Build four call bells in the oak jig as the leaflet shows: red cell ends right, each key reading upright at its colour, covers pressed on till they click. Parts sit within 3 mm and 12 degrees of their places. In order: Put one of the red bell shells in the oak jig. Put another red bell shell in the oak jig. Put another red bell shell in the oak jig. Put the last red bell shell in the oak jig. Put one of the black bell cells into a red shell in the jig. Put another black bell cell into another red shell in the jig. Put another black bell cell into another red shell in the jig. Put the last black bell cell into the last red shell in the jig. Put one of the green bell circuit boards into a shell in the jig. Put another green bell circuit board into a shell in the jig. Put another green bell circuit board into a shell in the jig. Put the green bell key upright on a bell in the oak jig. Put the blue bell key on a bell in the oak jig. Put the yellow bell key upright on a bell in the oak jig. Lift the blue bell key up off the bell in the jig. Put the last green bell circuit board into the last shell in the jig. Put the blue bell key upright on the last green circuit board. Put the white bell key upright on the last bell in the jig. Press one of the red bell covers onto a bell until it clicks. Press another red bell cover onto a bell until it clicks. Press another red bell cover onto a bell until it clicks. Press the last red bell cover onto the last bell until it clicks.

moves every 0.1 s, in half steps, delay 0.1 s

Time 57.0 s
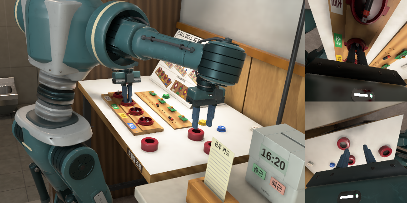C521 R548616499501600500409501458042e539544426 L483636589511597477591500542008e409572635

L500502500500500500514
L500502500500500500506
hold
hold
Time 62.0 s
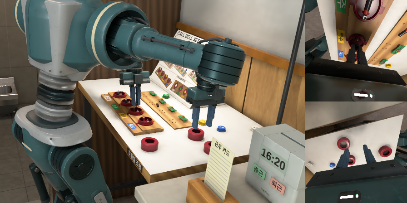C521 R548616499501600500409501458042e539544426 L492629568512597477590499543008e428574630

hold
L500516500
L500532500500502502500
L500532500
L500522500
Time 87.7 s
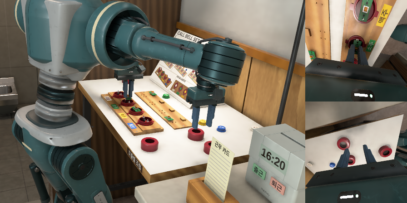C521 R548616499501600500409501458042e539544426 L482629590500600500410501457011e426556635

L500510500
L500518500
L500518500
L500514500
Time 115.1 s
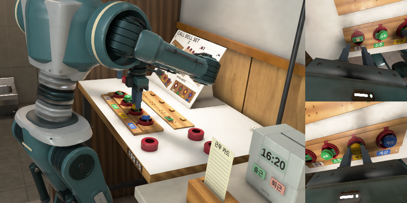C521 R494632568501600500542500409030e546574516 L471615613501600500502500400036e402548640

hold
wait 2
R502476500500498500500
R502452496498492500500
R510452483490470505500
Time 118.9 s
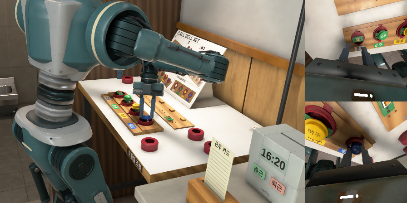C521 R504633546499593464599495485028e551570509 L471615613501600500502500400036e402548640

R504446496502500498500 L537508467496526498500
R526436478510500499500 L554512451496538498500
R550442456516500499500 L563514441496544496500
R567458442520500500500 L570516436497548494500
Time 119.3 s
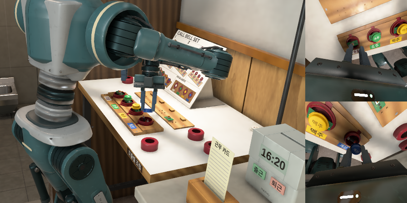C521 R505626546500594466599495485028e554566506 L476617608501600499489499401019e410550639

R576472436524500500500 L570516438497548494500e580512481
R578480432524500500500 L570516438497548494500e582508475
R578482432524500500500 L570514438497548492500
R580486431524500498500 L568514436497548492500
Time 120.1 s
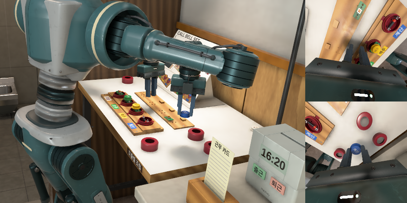C521 R537615517501600499599499485028e552551445 L508624579507599490423499436020e444557627

R511508489500502500500 L567522440499536492500
R502502496 L554524451499522494500
L539522465500510498500
L522514482
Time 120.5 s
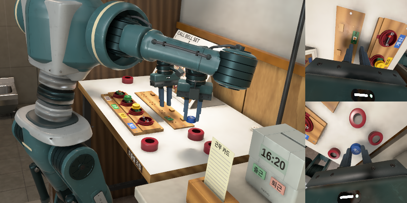C521 R541617513501600500599499484028e550551441 L522628567509599487409503459020e457560616

R500500500 L509506493500500498500
hold
L500502500
hold
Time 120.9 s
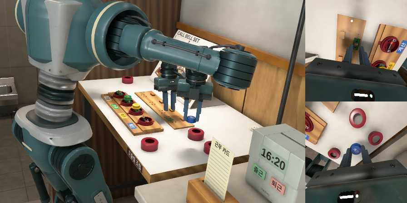C521 R541617514501600500599499484028e550551441 L525630564509599487408503460020e459562613

hold
hold
L500518500497502506500
L500534500497502510500
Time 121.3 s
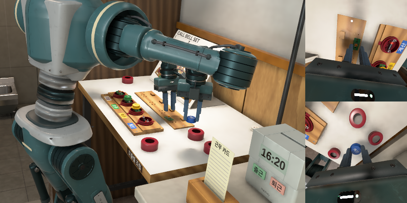C521 R541617513501600500599499484028e550551441 L525631564509599487408503460020e459562613

L500534500
L500522502
L500512502
hold
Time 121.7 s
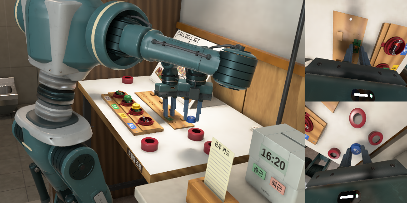C521 R541617513501600500599499484028e550551441 L525637564505599486408499461020e460566610

hold
L500500498500500500480
hold
hold
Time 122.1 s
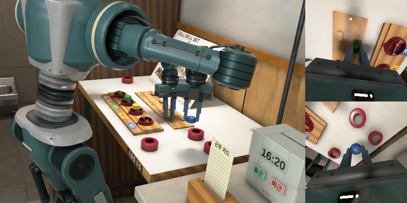C521 R541617513501600500599499484028e550551441 L525637564505599486408499461013e460566610

hold
hold
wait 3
L500480500
L496458498
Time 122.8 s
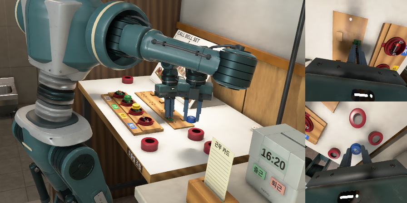C521 R541617513501600500599499484028e550551441 L525637564505599486408499461006e460566610

L481444488504500502500
L462446475510498503500e505458508
L445462459514496505500e508460503
L434482450516496505500
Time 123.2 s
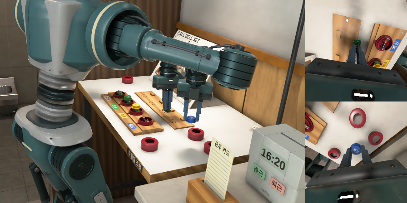C521 R541617514501600500599499484028e550551441 L521627561504599489408500460006e460559612

L432498448514496505500
L440508453510496505500
L451516460506498505500
L466516471
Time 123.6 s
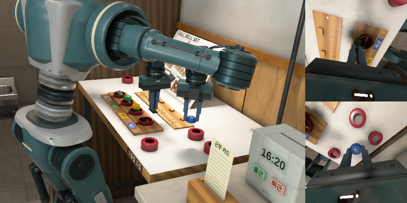C521 R541617513501600500599499484028e550551441 L507626551501600499410501457006e462556610

L481512484
L493506493500500500500
hold
hold
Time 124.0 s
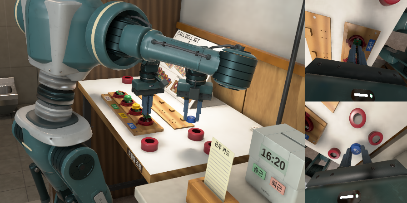C521 R541617514501600500599499484028e550551441 L502628547500600500410501457006e463558609

L500500500
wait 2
L498508500
L498516502
L500518502
L500514500
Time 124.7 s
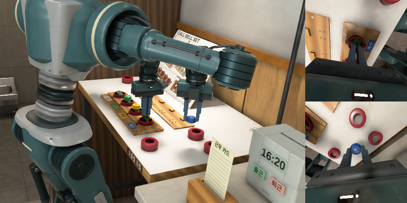C521 R541617513501600500599499484028e550551441 L502629547500600500410501457006e463559609

L500508500
L500504500
hold
hold
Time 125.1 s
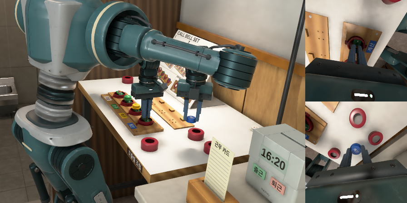C521 R541617513501600500599499484028e550551441 L502632547500600500410501457006e463560609

L500502500500500500514
L500502500500500500507
hold
hold
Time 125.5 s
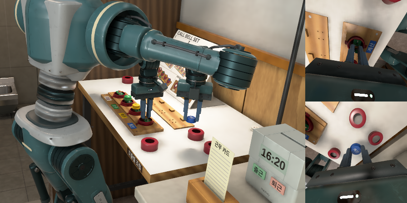C521 R541617513501600500599499484028e550551441 L502632547501600500410501457012e463560609

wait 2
R483504515 L500474500
R465508531 L499450508500496500500
R448510546 L493448536500486500500
R435512555 L488458563500476500540e464468547
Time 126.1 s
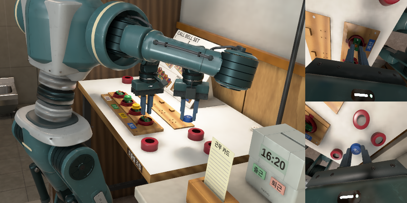C521 R537618517501600500599499484028e552552445 L502627547501600500410501456013e463558610

R429514560 L485472579500468500540e453476552
R429516560 L485486583500466500540e447484552
R428516562e517532610 L483492585500464502540
R428514562 L482492587500464502540
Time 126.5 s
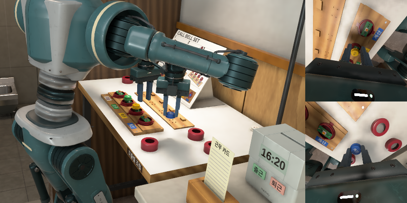C521 R523621529501600499599499484028e558560465 L499620563501600500422501438032e453552621

R433518558 L484492587500466500500
R439522551 L485492585500466500500
R450524542 L484492587502464500500
R463520529 L484492587502464500500
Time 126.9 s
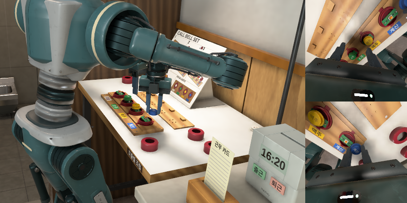C521 R509625542501600499599499484028e558567487 L496618581501600500441500420068e440551630

R481512516 L484492587500466500500
R493506507 L485492585500466500500
L485492585500464502500
L485492585500466502500e453490514
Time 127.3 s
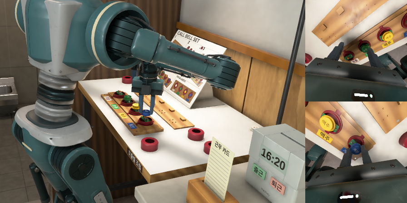C521 R504628546501600500599499484028e556570494 L492616600501600500464501407072e427550636

L483492585500466500500e455484512
L483492585502466500500e461492509
R500498500498500500500 L484492587502464500500e465494507
L484492587500464500500
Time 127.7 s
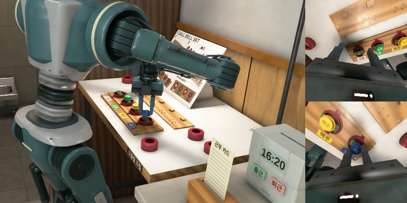C521 R503628546501600500599499484028e556570494 L489615619500600500489500401072e417548638

L485492585500466500500
R500500500 L485492585500466500500
L485492585500464500500
L484494587502464500500
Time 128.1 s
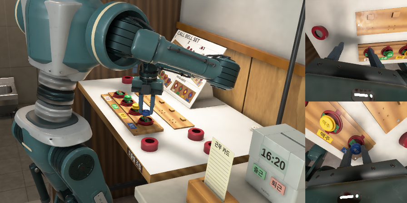C521 R503628546501600499599499484028e556570495 L485613637500600500516500401072e411547639

L484498589502468500500
L482506587500474500500
L486514571500484500500
L489518553502492500500e504502498
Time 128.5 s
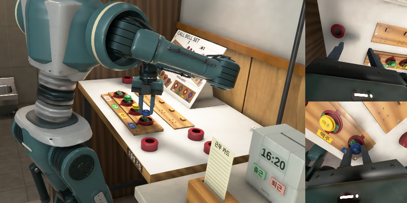C521 R503628546501600499599499484028e556570495 L482612656500600500539500408072e409548639

L495512532
L499506514
L500504502500500500500
hold
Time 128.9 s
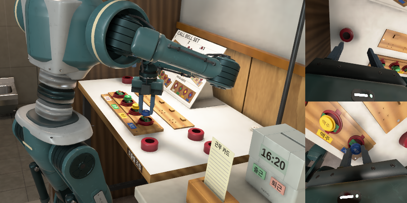C521 R503628546501600499599499484028e556569495 L481615664500600500542500409072e410549639

hold
hold
hold
R500510500
R500520500
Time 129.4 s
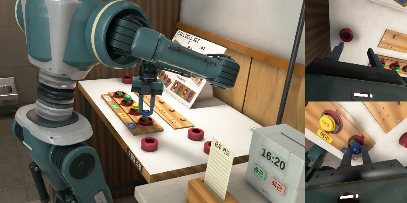C521 R503628546501600499599499484028e556569495 L481615664500600500542500409072e410549639

R500518500
R500510500
hold
hold
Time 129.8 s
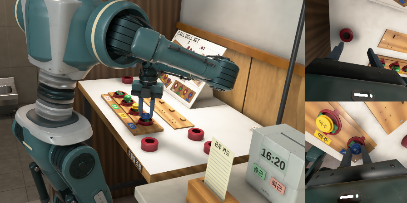C521 R504631546501600499599499484028e555571495 L481615664500600500542500409072e410549639

R500502500500500500514
R500502500500500500508
hold
hold
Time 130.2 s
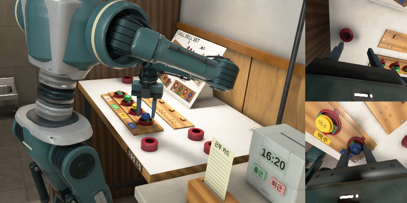C521 R504632546501600499599499484042e555571495 L481615664500600500542500409072e410549639

hold
hold
hold
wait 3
R500474500
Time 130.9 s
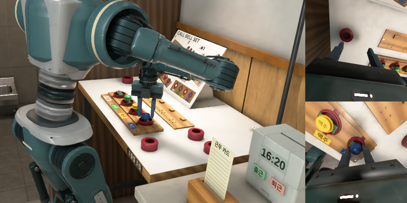C521 R504632546501600499599499484036e555571495 L481615664500600500542500409072e410549639

R504446500
R521432510
R540434520
R550462524
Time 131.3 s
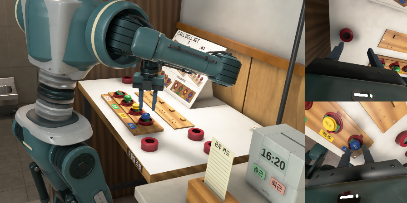C521 R505622547501600499599499484036e557566495 L480615664500600500542500409072e410549639

R546494522
R531508513
R514508505
hold
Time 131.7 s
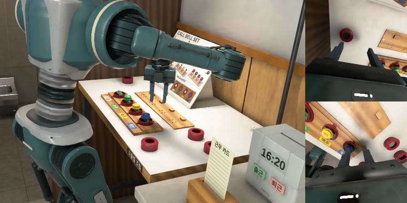C521 R514618551501600499599499484036e558562492 L481615664500600500542500409072e410549639

hold
hold
B501502500
B503509500
B506518500
